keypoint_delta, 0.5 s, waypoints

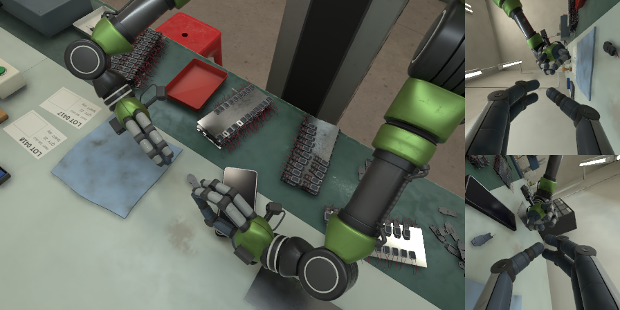R -84 514 322, 61 4 -79, -21 -95 -21, 0, tips 0 -6 144, 12 12 147, -12 5 144. L -8 507 244, -78 -20 59, -27 96 -3, 11, tips 0 14 146, 12 -13 147, -12 -13 146. Camera 621, 7 84 54, 100 -9 0

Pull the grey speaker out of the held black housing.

R518483507484542500476550489t500500500i500500500m500499500 L525509524479474457471484439t500500500i500500499m500500500
